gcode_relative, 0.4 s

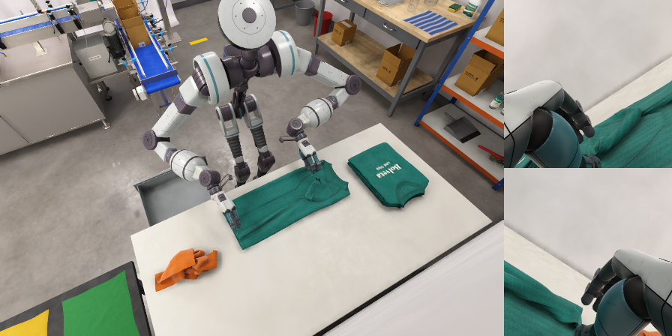R 607 -354 861, 58 0 -81, 81 0 58, 31, tips 22 32 153, 30 84 155, 6 83 154. L 515 149 866, 59 1 -80, -80 0 -59, 30, tips 21 -33 153, 30 -83 155, 6 -83 154. Base. Camera 1179 -477 2094, -54 23 -81, 44 89 -5

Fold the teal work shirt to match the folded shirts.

T1 G91 G1 X-6.2 Y-4.5 Z22.4 A0.0 B3.5 C-0.1 S30.4
T2 G91 G1 X5.6 Y35.9 Z19.3 A0.0 B2.7 C0.0 S30.6
